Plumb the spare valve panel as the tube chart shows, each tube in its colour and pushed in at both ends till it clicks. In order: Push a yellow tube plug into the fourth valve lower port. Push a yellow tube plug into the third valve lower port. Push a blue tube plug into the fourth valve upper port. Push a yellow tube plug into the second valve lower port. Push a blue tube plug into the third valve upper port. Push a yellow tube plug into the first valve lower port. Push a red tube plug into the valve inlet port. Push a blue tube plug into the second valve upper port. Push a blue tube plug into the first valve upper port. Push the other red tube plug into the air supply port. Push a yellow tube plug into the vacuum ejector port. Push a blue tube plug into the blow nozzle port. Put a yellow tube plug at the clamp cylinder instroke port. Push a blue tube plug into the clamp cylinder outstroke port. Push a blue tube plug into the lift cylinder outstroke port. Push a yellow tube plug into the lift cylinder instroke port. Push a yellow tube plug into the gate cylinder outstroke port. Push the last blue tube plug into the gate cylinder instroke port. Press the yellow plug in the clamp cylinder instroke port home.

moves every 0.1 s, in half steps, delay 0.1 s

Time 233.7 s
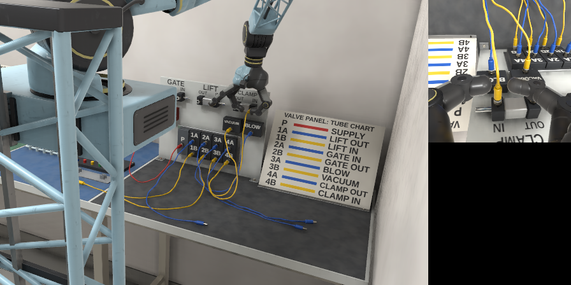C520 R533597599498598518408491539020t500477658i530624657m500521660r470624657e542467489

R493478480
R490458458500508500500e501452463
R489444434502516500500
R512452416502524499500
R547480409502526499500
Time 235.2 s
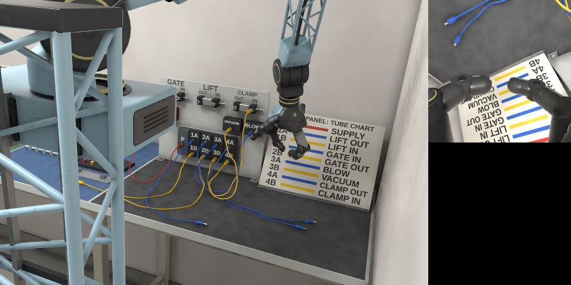C520 R565618553512597522440490579020t500477658i530625657m500521660r470625657e546455472

R554582449501522496500
R532560469501514496500
R518540484501510496500e466518562
R513534489501508496500e462518565
R513538489500508498500e451522576
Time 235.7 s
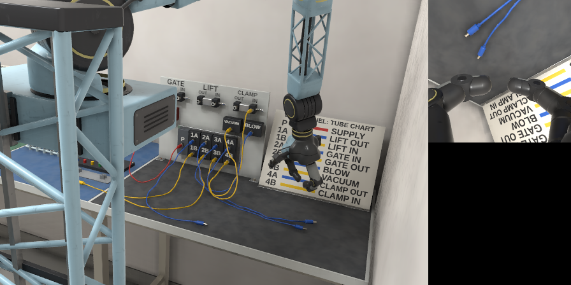C520 R577636542517596520454489588020t500477658i530625657m500521660r470625657e544464484

R511540490500510498500e434526593
R510542494499510496500e421538606
R507544498499510496500e425546597
R504534499e449538566
Re474518533
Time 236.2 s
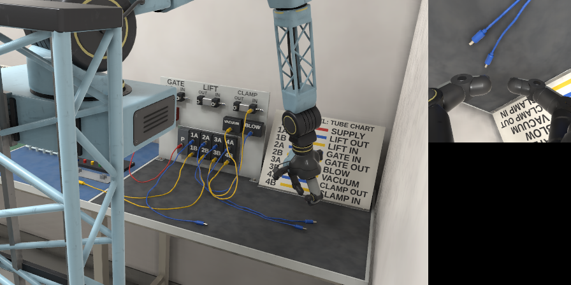C520 R579647539520596519461490592020t500477658i530625657m500521660r470625657e530472504

hold
R498498500500500500500
hold
hold
R500522500500502500500
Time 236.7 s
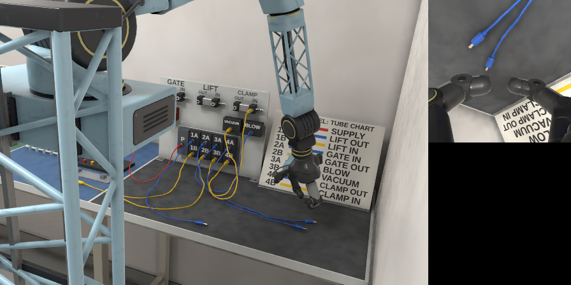C520 R580649539521596519462490592020t500477658i530625657m500521660r470625657e528474508

R500544500
R500566500500504500500
R502570500
R500564500500502498500
R500552498
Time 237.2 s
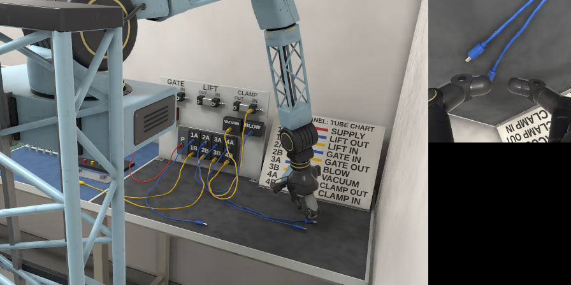C520 R580660539521596518464490593020t500477658i530625657m500521660r470625657e526485513

R500536502
R499524498
R500510500t500499501
hold
hold
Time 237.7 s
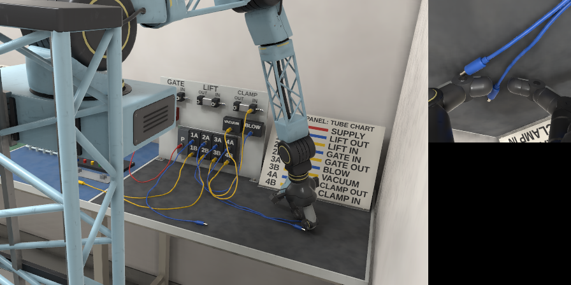C520 R580668538522596518464491593019t500479656i530625657m500521660r470625657e524494517

Rt500497503
Rt500501502m500497500
R497504503t500503502m500495500
Rm500495500
R497504503t500503502m500495500
Rt500503501m500495500
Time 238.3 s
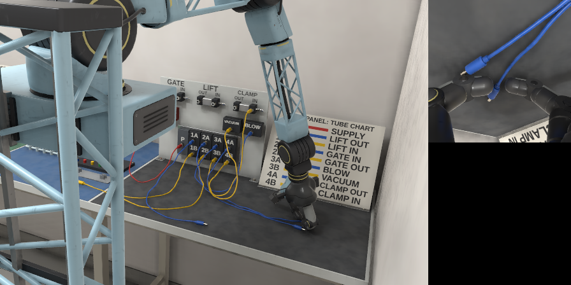C520 R580667538522596518464491593013t500480657i530625657m500517660r470625657e524493517

Rt500503501m500495500
Rt500503501m500495500
Rt500503501m500495500
Rt500504501m500495500
Rm500495500
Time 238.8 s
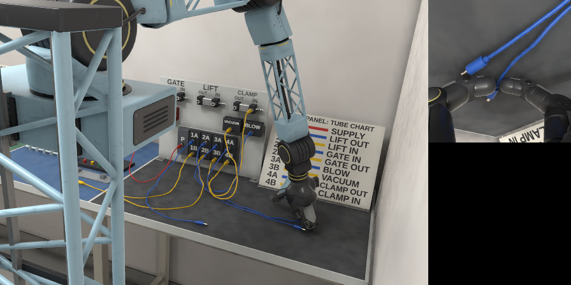C520 R580667538522596518464491593003t500483657i530625657m500510660r470625657e523493517

R499500506t500499501m500495500
R499492506t500501499i500499501m500497498r500499501
R499482504t500508496i500496504m500488492r500495504
R500466500t500514492i500493506m500481486r500493506
R500454498t500510495i500492506m500485490r500492506
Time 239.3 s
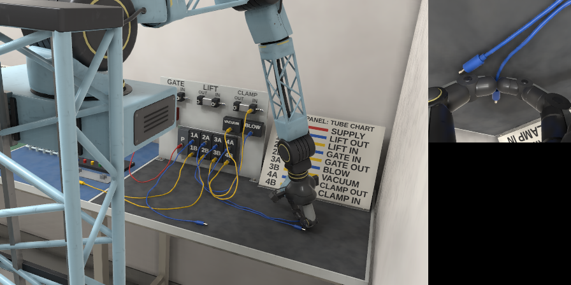C520 R580666539522596518464490593000t500484657i530624658m500505660r470623658e523492517

R500446498t500507496i500492506m500489493r500492506e507446479
R500454500t500507497i500492506m500489494r500492506e510452478
R498474500i500492505r500492505e508474485
Ri500492505m500488493r500492505e508494492
Rt500508496i500492505r500492505
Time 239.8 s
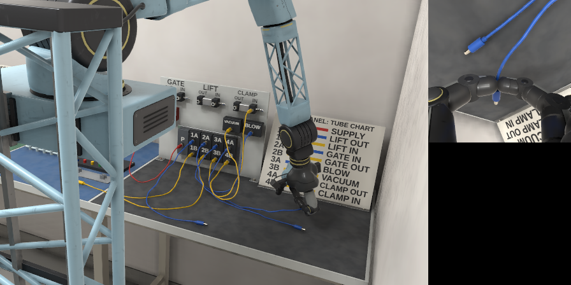C520 R580655539522596519465490593000t500485658i530611667m500506661r470611668e524481513

Ri500492505r500492505
Ri500492505r500492505
Ri500493504m500487492r500493503
R489490502500498502500i500495502r500496502
R470472503500492502500r500497501e478468505
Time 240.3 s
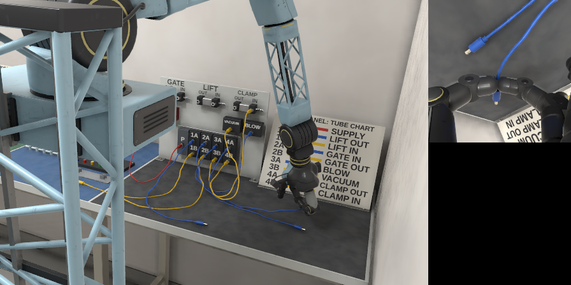C520 R580655539522596518464490593000t500486658i530599675m500506661r470599675e525481513

R444446503501484502500i500498501r500498501e456444512
R416424506501476504500i500498501e445420507
R405408508499472504500t500509494m500485490e447402491
R402406507499470506500t500511494i500499500m500483489e452396478
R399406510499470506500t500512493m500481487e463396464
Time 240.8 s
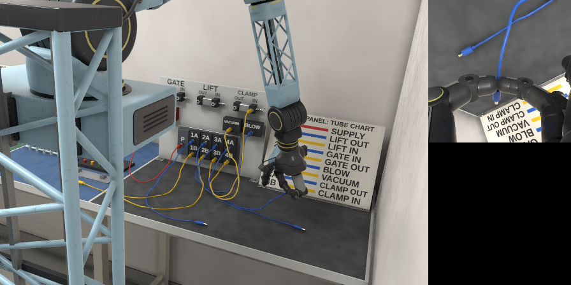C520 R565641540517596522451489586000t500486658i530595676m500506661r470595676e514466514

R398406514499470506500t500513492m500479486
R404414522499470506500t500513492i500502499m500479485r500501499e462412462
R417428529499472506500t500514491i500503499m500478484r500502499e445434482
R426438535499474506500m500477484e433450498
R430440553499474506500t500515491m500477483
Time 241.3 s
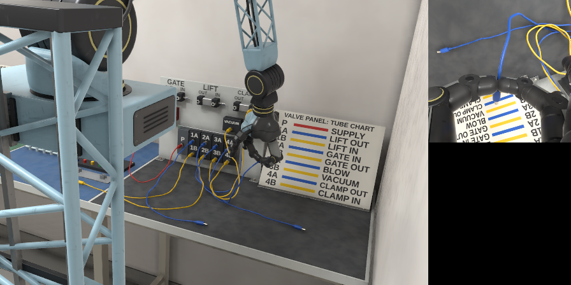C520 R541618545507597525431487571000t500486658i530596676m500506661r470596676e501443508

R427438571496470507500t500515490m500476482
R428440592496468507500t500516490i500499500r500499500
R433448607497468505500i500498501m500475482
R441454617497470503500r500498501
R446458621497470503500
